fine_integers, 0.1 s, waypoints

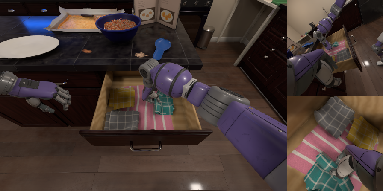R 536 -73 786, 0 -65 -76, 0 76 -65, 0, tips 19 35 125, 21 51 126, 4 49 125, -13 49 122. L 389 313 953, 0 0 -100, -34 94 0, 31, tips 15 -24 125, 21 -70 125, 4 -70 125, -13 -70 122. Base. Head 0 52. Camera 158 0 1319, 62 0 -78, 0 -100 0
53557,-7305,78616,6,29434,-10981,0,1878,3516,12504,2064,5105,12581,351,4859,12460,-1263,4906,12163,38854,31252,95260,-5459,30919,-15,3089,1510,-2368,12459,2116,-6957,12536,398,-6956,12527,-1276,-6998,12158,0,0,0,11,8992

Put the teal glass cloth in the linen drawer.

53539,-7333,78676,1,29629,-10469,273,1551,3390,12215,2122,6152,12518,289,6505,12567,-1359,6400,12314,38836,31175,95289,-5428,30896,-20,3085,1507,-2377,12460,2116,-6952,12537,390,-6895,12518,-1280,-7002,12156,4,-21,0,-76,8962
